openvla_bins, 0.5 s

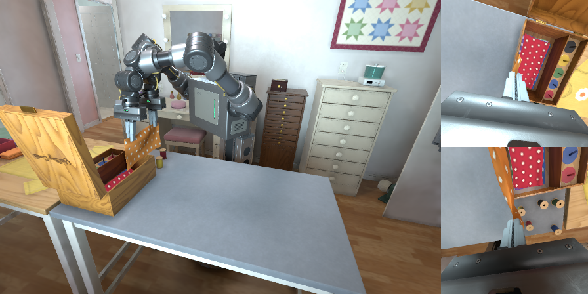R -302 -106 989, -4 92 40, -97 -13 21, 2. L -342 -36 838, -7 96 27, -97 -13 21, 2. Base. Camera 590, 3 -91 -42

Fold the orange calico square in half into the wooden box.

128 128 128 128 128 128 0 128 128 128 128 128 128 0 199 128 128
